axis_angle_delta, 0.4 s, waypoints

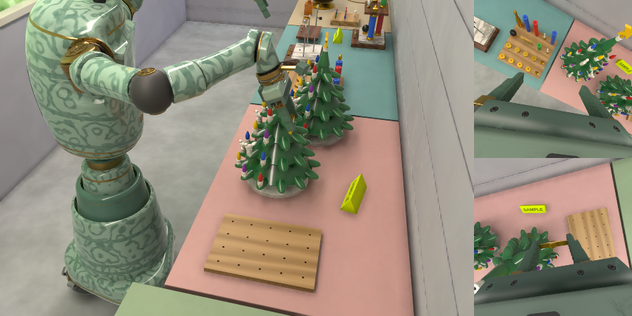R 598 -343 313, 42 -12 -90, -29 -96 0, 52. L 599 278 404, 50 -4 -87, -6 -100 1, 110. Base. Camera 399 -1304 901, 5 81 -59, 100 -6 -1

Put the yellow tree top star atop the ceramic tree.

right position: -0.2 9.8 7.2; rotation: -0.07 0.05 -1.00 1.0; gripper: 4.3
left position: 0.0 0.0 0.0; rotation: -0.95 -0.21 -0.22 0.1
